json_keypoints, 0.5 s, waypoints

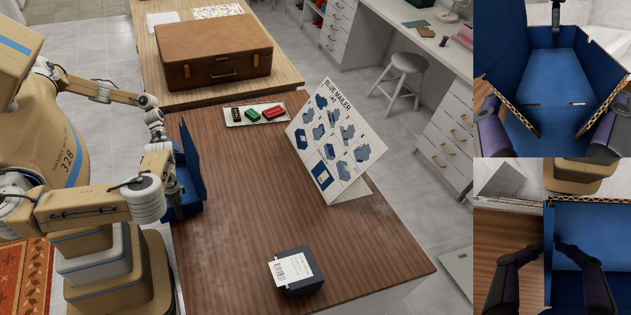R 379 -144 892, 6 1 -100, -8 100 0, 13, tips 0 -17 144, 0 12 143. L 374 67 888, 8 -92 -38, -100 -8 0, 126, tips 0 92 134, 0 -84 140. Base. Camera 395 -787 1865, 19 64 -75, 96 -28 1
{"right": {"points": [372.2, -144.9, 1012.0, 380.5, -160.3, 892.2, 378.0, -127.9, 892.2], "thumb": [0.0, -17.0, 143.7], "index": [0.0, 12.1, 143.1]}, "left": {"points": [364.9, 177.6, 933.0, 301.1, 60.9, 887.9, 446.8, 72.7, 888.0], "thumb": [0.0, 91.7, 134.0], "index": [0.0, -83.7, 139.5]}, "base": [0.0, 0.0, 0.000]}

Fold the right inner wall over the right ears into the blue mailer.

{"right": {"points": [379.0, -150.7, 1078.4, 377.8, -182.1, 956.5, 380.8, -106.6, 960.5], "thumb": [0.0, -38.5, 146.0], "index": [0.0, 37.5, 146.1]}, "left": {"points": [364.7, 177.7, 932.8, 300.9, 61.0, 887.7, 446.5, 72.8, 887.6], "thumb": [0.0, 92.8, 133.0], "index": [0.0, -86.2, 138.3]}}
